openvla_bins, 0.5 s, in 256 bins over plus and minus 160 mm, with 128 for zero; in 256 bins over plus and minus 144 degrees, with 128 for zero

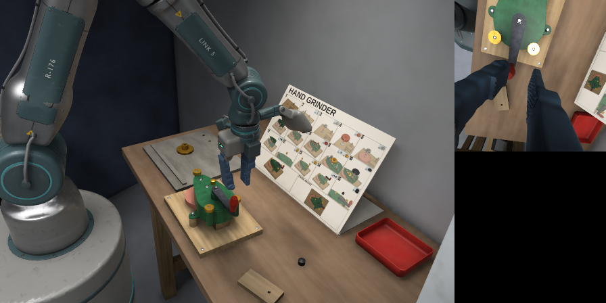R 39 67 944, 0 79 62, 88 -29 38, 30. Base. Camera 759, 1 -84 -54

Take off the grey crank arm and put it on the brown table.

105 144 153 128 126 129 86 128 128 128
